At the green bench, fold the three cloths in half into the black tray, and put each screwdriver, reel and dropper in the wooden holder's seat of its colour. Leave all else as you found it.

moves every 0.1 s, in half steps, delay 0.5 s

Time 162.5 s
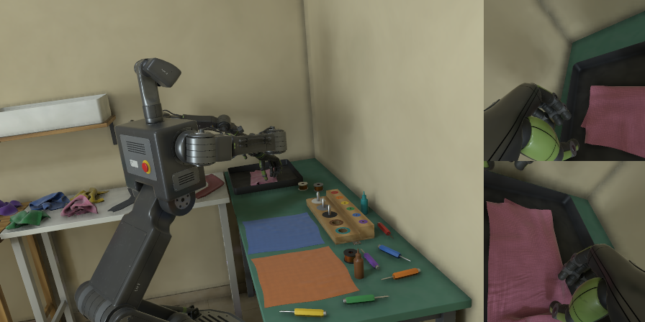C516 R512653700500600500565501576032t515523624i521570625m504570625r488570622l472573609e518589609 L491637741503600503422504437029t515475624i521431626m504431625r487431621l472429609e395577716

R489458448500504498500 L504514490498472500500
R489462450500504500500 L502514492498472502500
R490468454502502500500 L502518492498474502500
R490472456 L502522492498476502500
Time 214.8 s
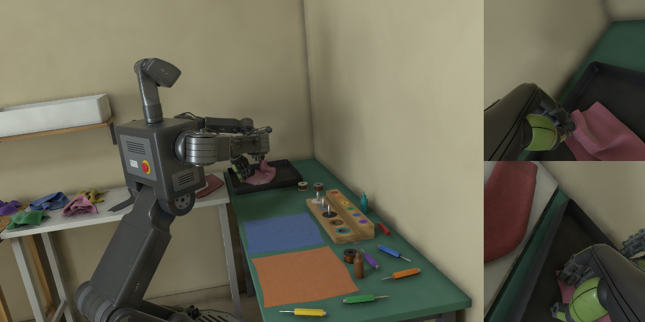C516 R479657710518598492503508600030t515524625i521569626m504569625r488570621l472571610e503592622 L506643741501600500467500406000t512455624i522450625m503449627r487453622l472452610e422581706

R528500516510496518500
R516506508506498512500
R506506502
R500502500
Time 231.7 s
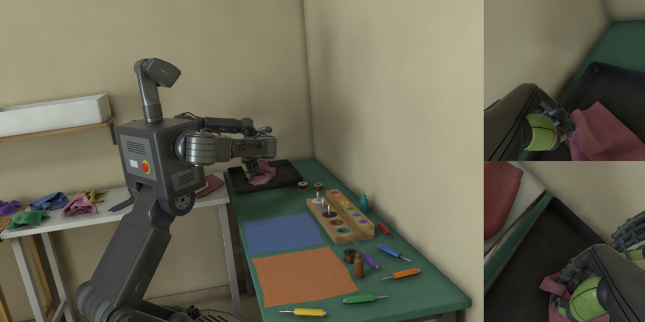C516 R489658713506600503495498600011t515532624i521558626m504558626r487558622l472560609e509595617 L506643741501600500467500406000t512455624i522450625m503449627r487453622l472452610e422581706

Rt501503499i500496499m501498499r500495500l500496500
Rt502519493i498488495m501495497
Rt505533485i497480491m501490495
Rt507543476i497474487m501487493
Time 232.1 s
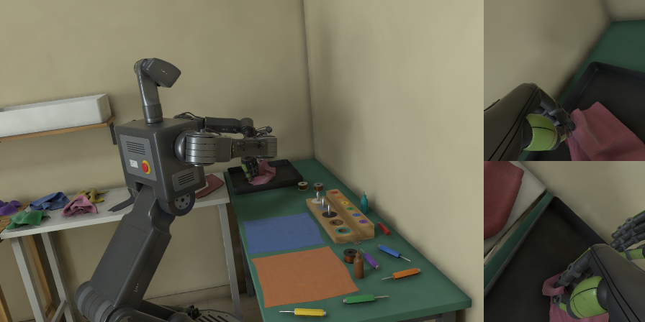C516 R489658712507600503495498600001t514536625i521552626m504551626r487552622l472554609e510595616 L506643740501600500467500406000t512455624i522450625m503449627r487453622l472452610e422581706

Rt507542476
hold
R500506496
hold
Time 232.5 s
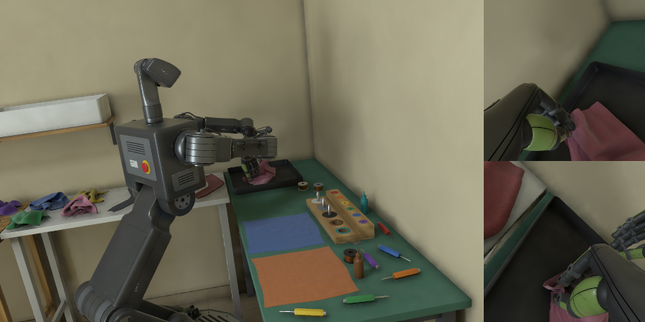C516 R489658712507600503495498600000t514537625i521550626m504550626r487547622l472549609e510595616 L506643740501600500467500406000t512455624i522450625m503449627r487453622l472452610e422581706

hold
R500496496
R500486496
R504476496
R506470498
R502476498
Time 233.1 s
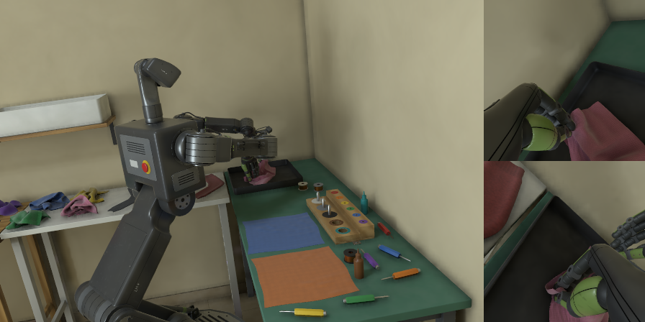C516 R489658712507600503495498600000t514538624i521550625m505550626r487547622l472549609e510595616 L506643740501600500467500406000t512455624i522450625m503449627r487453622l472452610e422581706

hold
hold
hold
hold
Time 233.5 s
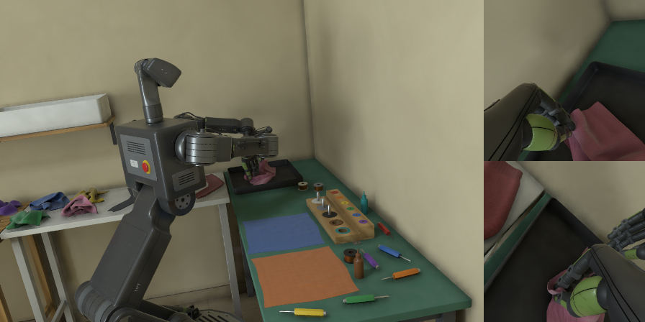C516 R489655712507600502495498600000t514539624i521550625m505550626r487547622l472549609e511593616 L506643741501600500467500406000t512455624i522450625m503449627r487453622l472452610e422581706

hold
R502494494500502500500 L500494496
R506488492 L502492496
R512480488498502500500 L504486496
R516472482498504498500 L506482496
R522468478498506496500 L506478496
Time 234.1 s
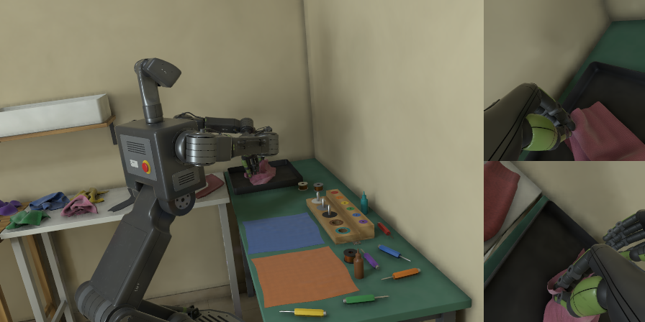C516 R489653712507600502495498600000t514539624i521550625m505550626r487547622l472549609e511592616 L506643741501600500467500406000t512455624i522450625m503449627r487453622l472452610e422581706

R526466476498506494500 L508476496500500502500
R530466474500506492500 L508476496500502502500
R530470474500504490500 L510478496
R532474474500504488500 L512480494500504500500
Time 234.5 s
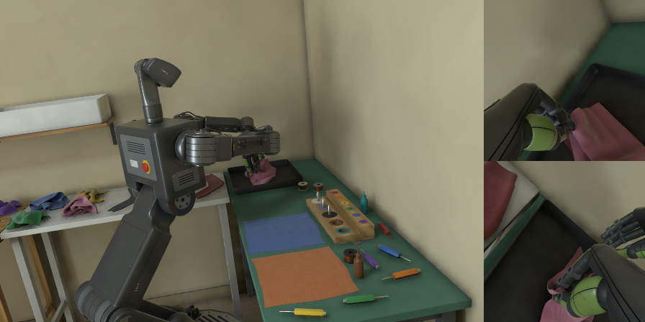C516 R491650710507600501496499600000t514539624i521550625m505550626r487547622l472549609e512591615 L506641740501600500467500406000t512455624i522450625m503449627r487453622l472452610e422581706

R534478476500504488500 L512480494502504500500
R536482480500502492500 L516484496502504498500
R540488482498502496500 L520488496502504498500
R544494486498502498500 L522492494502504500500
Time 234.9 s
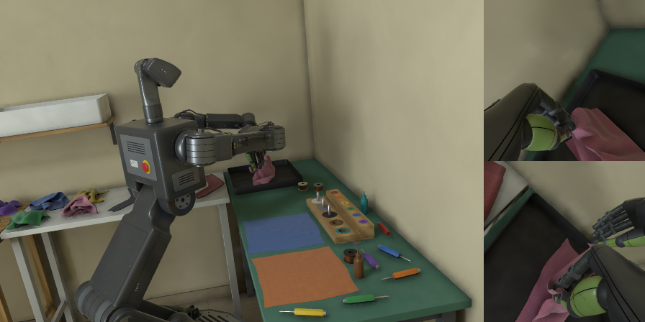C516 R497643705512599500501500600000t514539624i521550625m505550626r487546622l472549609e517586611 L508637740500600500466500406000t512455624i522450625m503449627r487453622l472452610e424578705

R546496488500502498500 L522492494504504500500
R544498490 L522494496504504498500
R536500490 L518496498504504498500
R524500492 L512496498
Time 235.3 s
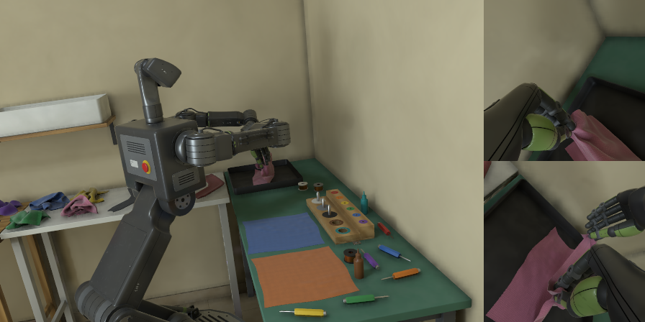C516 R507639701520598500503500600000t514539624i521550625m505550627r487547622l472549609e522581606 L513633739500600500463501407000t512455624i522450625m503449627r487453622l472452610e427577703

R514500494 L506496498
R506498496
hold
R498498498500502500500
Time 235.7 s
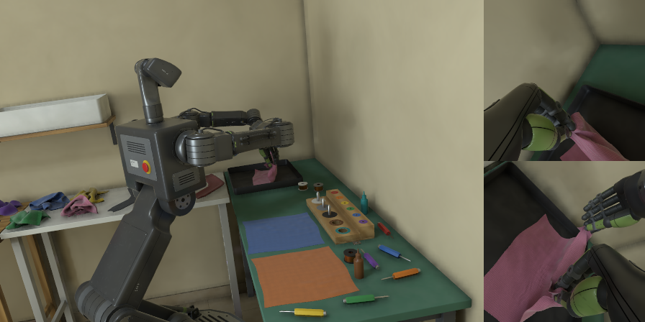C516 R515639699521598500503500600000t514539624i521550625m505551627r487546622l472549609e524581603 L517632739501600502460502408000t512455624i522450625m503449627r487453622l472452610e431577701

hold
hold
hold
hold
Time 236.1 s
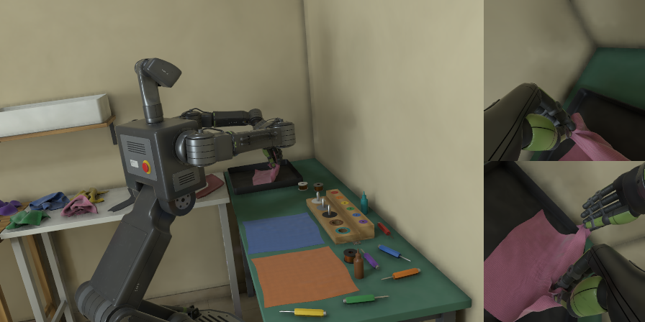C516 R518639698521598500503500600000t514539624i521550625m505551627r487546622l472549609e525581601 L519632738501600503459503409000t512455624i522450625m503449627r487453622l472452610e433577699

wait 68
R500502498 L498498500
R504504498 L500500500502502500500
R510510498498500500500 L502504500
R516514500 L504506498502502498500
R518518500 L506510496502504498500
R518520500 L506514496502504498500
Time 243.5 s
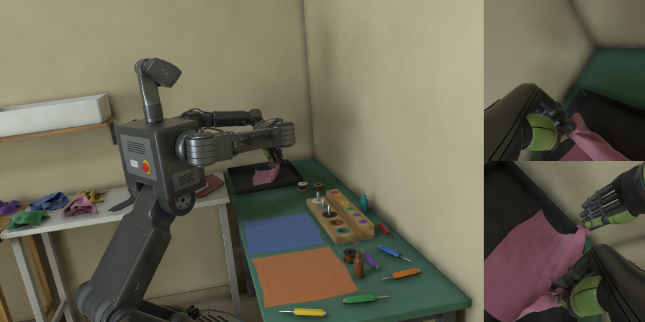C516 R518639699521598500504500600000t514539624i521550625m505551627r487546622l472549609e525581601 L519632738501600503459503409000t512455624i522450625m503449627r487453622l472452610e433577699

R518524500500498502500 L506516496504504498500
R514526498500498504500 L504518496
R508522498500498504500 L498518496502502500500
R502518496500498504500 L494516496
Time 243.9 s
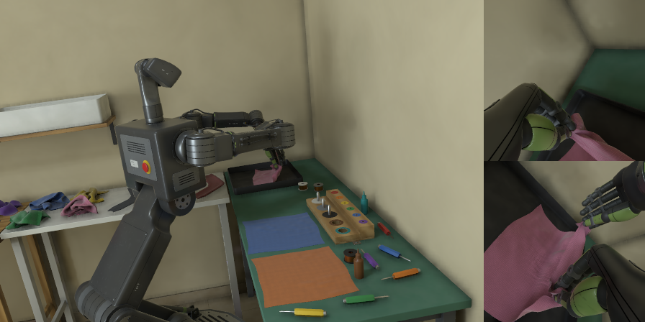C516 R522642699521598499504500600000t514539624i521550625m505551627r487546622l472549609e525582602 L521634738502600504457504410000t512455624i522451625m503449627r487453622l472452610e434578698

R490512496500496504500 L486510498
R480506496500494504500 L480508498498500500500
R470502496500492502500 L476506498498498500500
R468500494500492502500 L472506498498496502500
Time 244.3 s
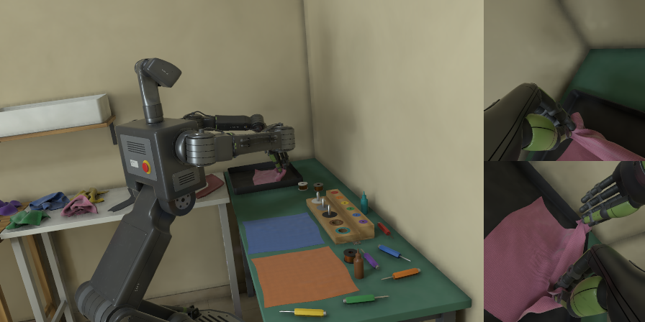C516 R525647699519598499503500600000t514539624i521550625m505551627r487546622l472549609e525585602 L522638737503600505455506411000t512455624i522451625m503449627r487453622l472452610e435580697

R466500494498492504500 L472508498496496502500
R468502494498492504500 L472510498496496502500
R468504496500492504500 L470512498498496502500
R468504496500492504500 L470512498498496500500
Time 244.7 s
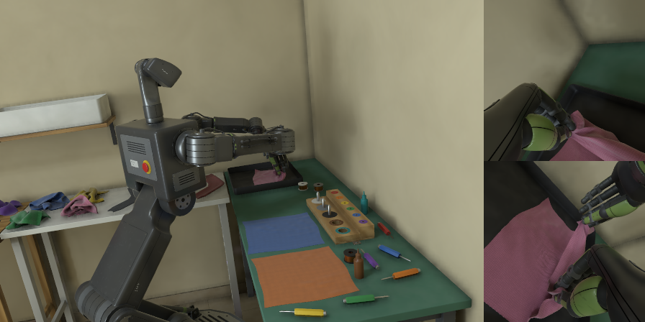C516 R523650699516599500499500600000t514539624i521550625m505551627r487546622l472549609e525587601 L519641737503600505455506411000t512455624i522451625m503449627r487453622l472452610e432582699

R470504496500492504500 L470514498498494500500
R472506496500492504500 L472516498498494502500
R476506496500494504500 L476516498498496502500
R480506496500496504500 L480512498498496500500
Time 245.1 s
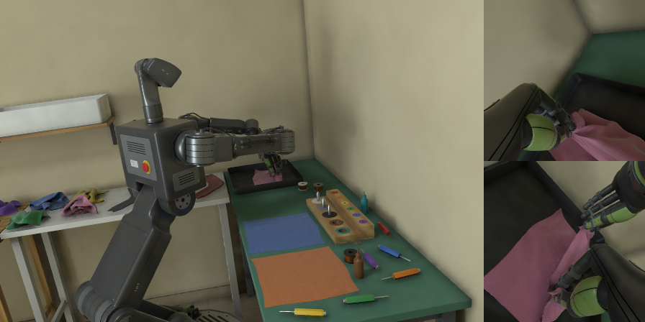C516 R516650698514599500493501600000t514539624i521550625m505551627r487546622l472549609e525587601 L513644737501600503458503409000t512455624i522450625m503449627r487453622l472452610e428582702

R484504496 L486508498498496500500
R490502496498498502500 L490504498
R496500496
R500498496500500500500
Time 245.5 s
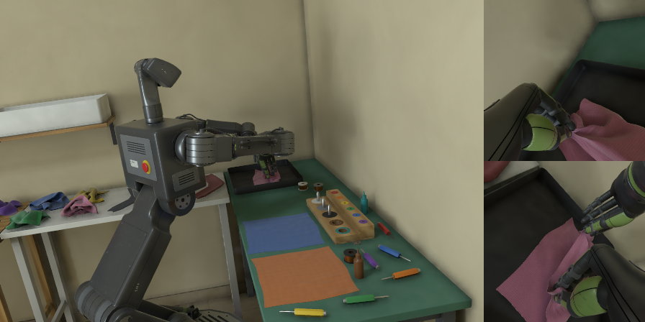C516 R509652698510599501486500599000t514539624i521550625m505551627r487546622l472549609e524589601 L507648737500600501462501408000t512455624i522450625m503449627r487453622l472452610e422583706

hold
hold
hold
hold
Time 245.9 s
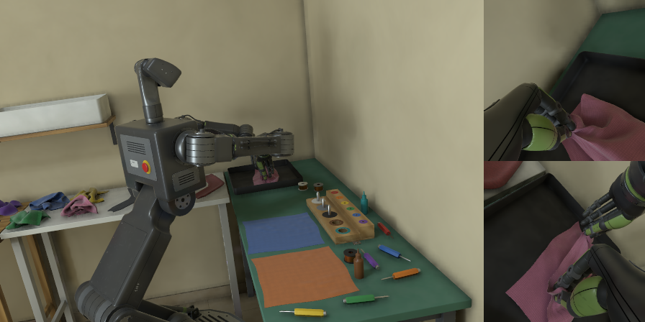C516 R507653698509600500485501599000t514539624i521550625m505551627r487546622l472549609e524590602 L504650737500600500463500407000t512455624i522450625m503449627r487453622l472452610e420584707

hold
R500498494 L498498494
R502498488 L498498488
R504498486 L498498486
R504498486502500500500 L500498484
R504498486 L500498484
R504498488 L498498488
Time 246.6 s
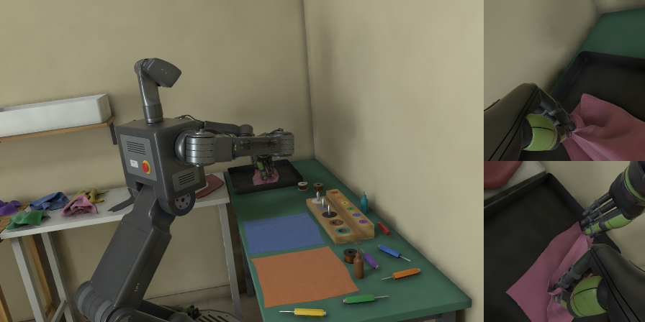C516 R507653697509600501485501599000t514539624i521550625m505551627r487546622l472549609e524590601 L505650736500600500463500407000t512455624i522450625m503449627r487453622l472452610e420584707

R502496492 L498498492
hold
hold
hold
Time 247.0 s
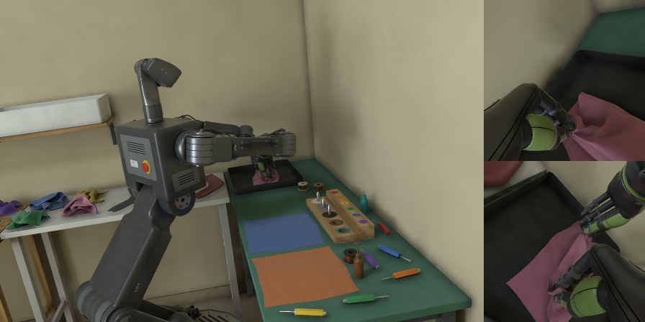C516 R508653695509600502485500599000t514539624i521550625m505551627r487546622l472549609e526590598 L505650733500600500464500407000t512455624i522450625m503449627r487453622l472452610e420584707

hold
R498498498
hold
R498500498
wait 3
Rt506536480i498480490m500489493r500503500l500502500
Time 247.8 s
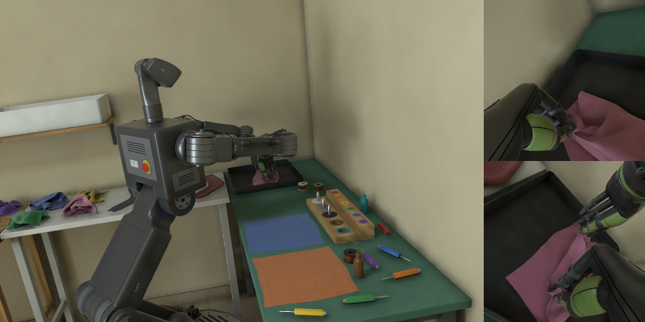C516 R508653694509600502485500599000t514539624i521550625m505551627r487546622l472549609e526590598 L504650732500600500463500407000t512455624i522450625m503449627r487453622l472452610e420584707

Rt504516492i499496497m499502497r500508500l498509501
Rt502492499i500515500m499515500r499524502l499520501
Rt502481501i500521500m500518499r499523500l501521500
Rt502477502i500522499m500516499r501515499
Rt500487501i500511500m500509500r501506499l501507499
Rt500497500i500503500m500503500
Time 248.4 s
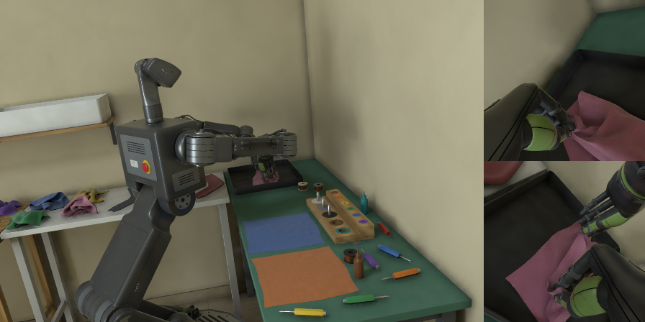C516 R508653694509600501485500599000t513539624i521550626m505551627r487547622l472550609e526590598 L504650732500600500463500407000t512455624i522450625m503449627r487453622l472452610e420584707

hold
Ri500499500
hold
hold
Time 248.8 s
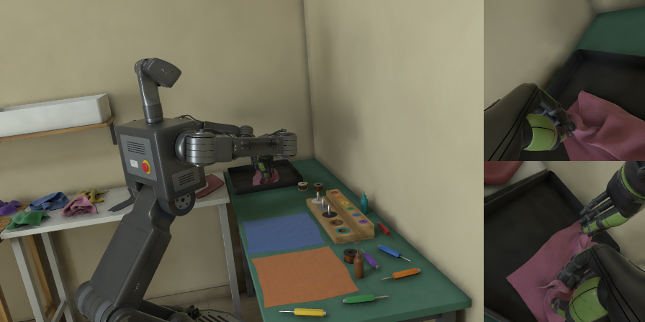C516 R508653694509600501485500599030t515524624i521570625m504569625r487571622l472572610e526590598 L504650732500600500463500407000t512455624i522450625m503449627r487453622l472452610e420584707

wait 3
R498492500
R498486502
R498478502
R500470502
R500472502
hold
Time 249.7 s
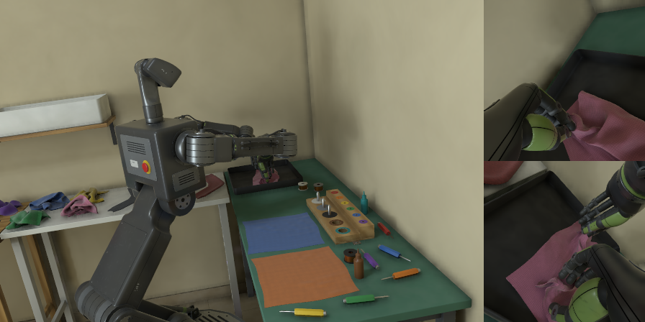C516 R508653694509600501485500599036t515521624i521573625m504572625r487573622l472574609e526590598 L504650732500600500463500407000t512455624i522450625m503449627r487453622l472452610e420584707

hold
hold
hold
R496498496t500505500i500496500m500496500r500495500l501495500
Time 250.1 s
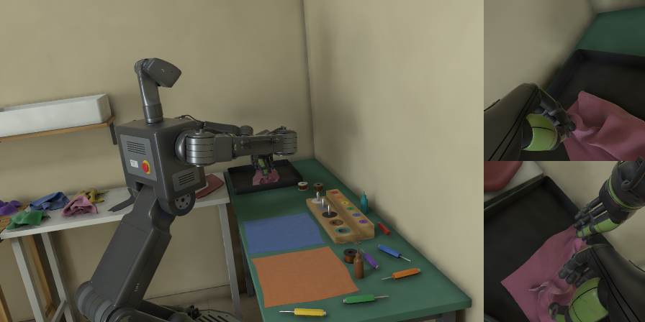C516 R508648695509600502485500599036t515521624i521573625m504572625r487573622l472574609e526588598 L504650732500600500463500407000t512455624i522450625m503449627r487453622l472452610e420584707

R492498494500500498500
R486500492502500494500i500496500m500496500
R478500490502500490500t500509498i500496499l500499500
R474500488502500488500t499500500i500501500m500501500
R472500488502500488500t500509498i500496499m500498499
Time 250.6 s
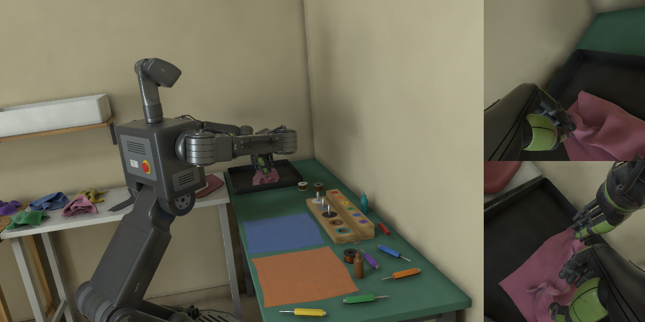C516 R508648695509600502485500599036t515521624i521572625m504572625r487573622l472574609e526587598 L504650732500600500463500407000t512455624i522450625m503449627r487453622l472452610e420584707

R474502488502500488500t500497501i500502501m500501500
R476500490502500490500t501505499i500498500m500498500
R484500492502500492500t500495501i500501501m500500501
R490500494
